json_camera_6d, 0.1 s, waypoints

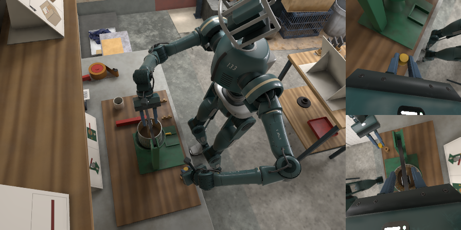R -101 30 1071, 11 88 46, -96 22 -20, 43. L 64 261 1141, -32 3 95, 87 -38 31, 24. Base. Camera 2050, 5 -55 -83
{"right": {"position": [-0.101, 0.030, 1.071], "rotation": [0.277, 0.414, -0.867, -0.955, 0.218, -0.201], "gripper": 0.043}, "left": {"position": [0.064, 0.261, 1.141], "rotation": [-0.372, -0.923, -0.101, 0.871, -0.384, 0.307], "gripper": 0.024}, "base": [0.000, 0.000, 0.000]}

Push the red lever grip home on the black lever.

{"right": {"position": [-0.114, -0.013, 1.084], "rotation": [0.408, 0.402, -0.820, -0.898, 0.341, -0.280], "gripper": 0.052}, "left": {"position": [0.064, 0.255, 1.139], "rotation": [-0.228, -0.969, 0.099, 0.959, -0.206, 0.196], "gripper": 0.000}, "base": [0.000, -0.001, -0.001]}
